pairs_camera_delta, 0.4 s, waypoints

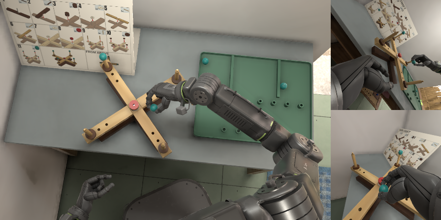R -35 -8 1007, -37 60 71, -74 -66 17, 15, tips 13 25 104, 20 52 105, 5 54 105, -8 35 47, -18 35 42. L -173 220 1000, 91 -40 9, 37 71 -61, 8, tips 12 -25 105, 13 -54 106, 6 -37 62, -8 -33 55, -18 -33 50. Base. Camera 1130, 0 -25 -97

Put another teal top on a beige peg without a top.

R: position x=-158 y=+42 z=-46 rotation rx=+9.9 ry=+2.4 rz=-17.4 grip=-14 thumb thumb_x=+1 thumb_y=+14 thumb_z=-4 index index_x=-1 index_y=-7 index_z=-2 middle middle_x=+0 middle_y=-8 middle_z=-3 ring ring_x=+0 ring_y=+0 ring_z=+0 little little_x=+0 little_y=+0 little_z=+0 | L: position x=-1 y=+0 z=+0 grip=+1 thumb thumb_x=+0 thumb_y=+0 thumb_z=+0 index index_x=-1 index_y=+0 index_z=+0 middle middle_x=+0 middle_y=+0 middle_z=+0 ring ring_x=+0 ring_y=+0 ring_z=+0 little little_x=+0 little_y=+0 little_z=+0 | base forward=+0 left=+0 turn_left=+0.0
